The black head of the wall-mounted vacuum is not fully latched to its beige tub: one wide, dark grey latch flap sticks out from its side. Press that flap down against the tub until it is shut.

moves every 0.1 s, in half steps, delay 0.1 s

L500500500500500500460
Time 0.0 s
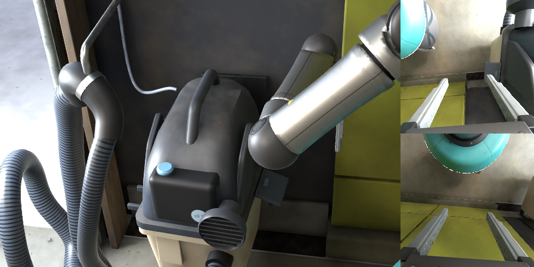C538 R623727528500600500402500522080e687671509 L545734530500600500403500522080e517679469

L495514505501500504460
L489534515504500509460
L480556528506500515460
L473572538509500518460
L466582544509500520460
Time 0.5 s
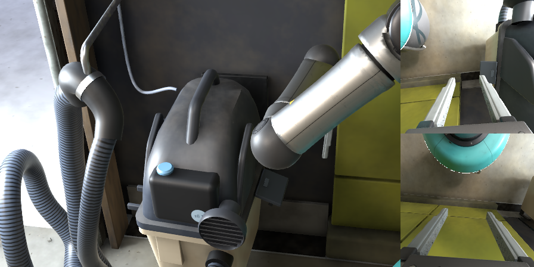C538 R623727528500600500402500522080e687671509 L541745536490599504403490522041e519681472

L462584545509500520460
L460584545512498522500
L460586543512498522500
L462584537512500522500
L464580530512500522500
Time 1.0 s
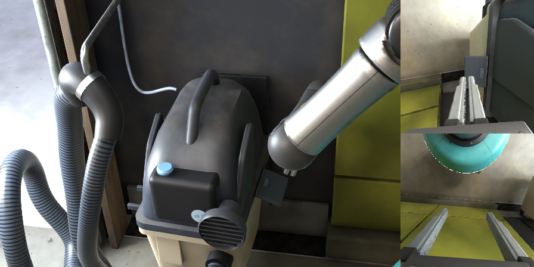C538 R623727528500600500402500522080e687671509 L531769547471595513407469520000e528689479

L469570523510500522500
L475556515510500522500
L482546509512500522500
L485540504512498522500
L485534504509498520500
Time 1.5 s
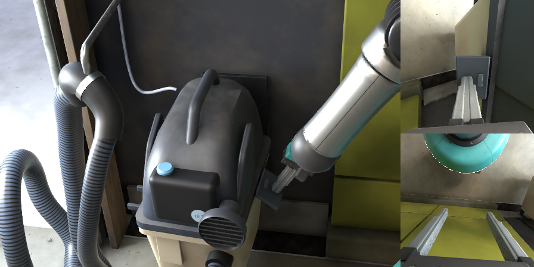C538 R623727528500600500402500522080e687671509 L525784551452585521416448516000e539695484

L482528503507500519500
L480524503506500517500
L479520505508500514500
L481514507507500511500
L483508504504500507500
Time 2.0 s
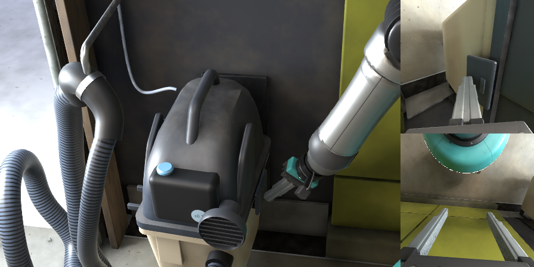C538 R623727528500600500402500522080e687671509 L520790553441576527424436512000e546698488

L484506502501500506500
L484504502
hold
hold
L501492498
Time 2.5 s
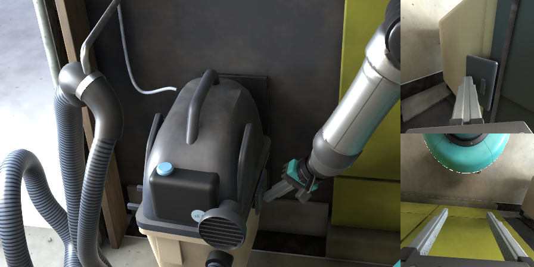C538 R623727528500600500402500522080e687671509 L520790553439574528426434512000e547698489

L521478493498500500540
L542460487500500500540
L557456481500500500540
L557456481500500500540
L554460484500500500540
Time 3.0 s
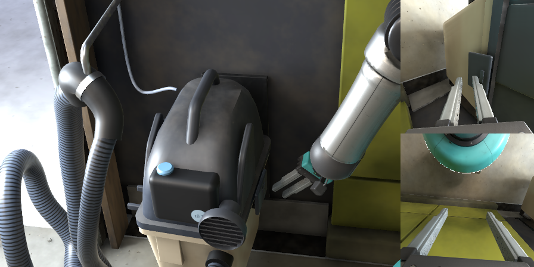C538 R623727528500600500402500522080e687671509 L531780549439574528426434512029e545698481

L542468487500500500540
L529478491498500500540
L515490496498500500533
hold
hold
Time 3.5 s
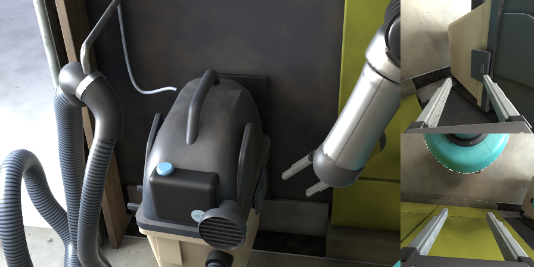C538 R623727528500600500402500522080e687671509 L537775547439574528426434512074e546699478

hold
hold
hold
hold
hold
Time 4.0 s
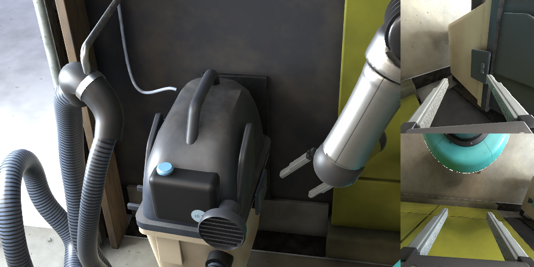C538 R623727528500600500402500522080e687671509 L537775547439574528426434512080e546699478

hold
hold
hold
hold
hold
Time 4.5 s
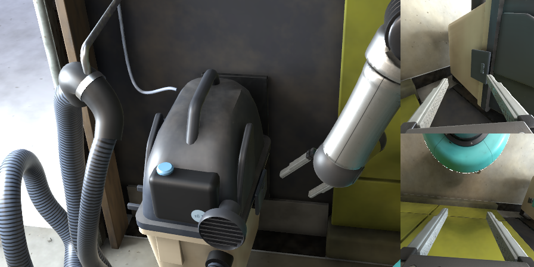C538 R623727528500600500402500522080e687671509 L537775547439574528426434512080e546699478

hold
hold
hold
hold
hold
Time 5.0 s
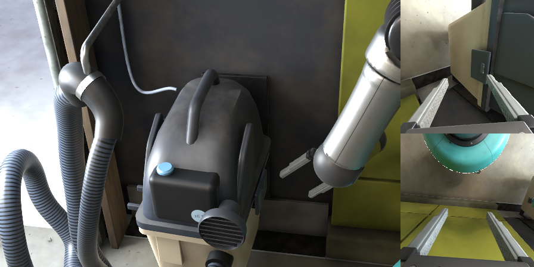C538 R623727528500600500402500522080e687671509 L537775547439574528426434512080e546699478

done
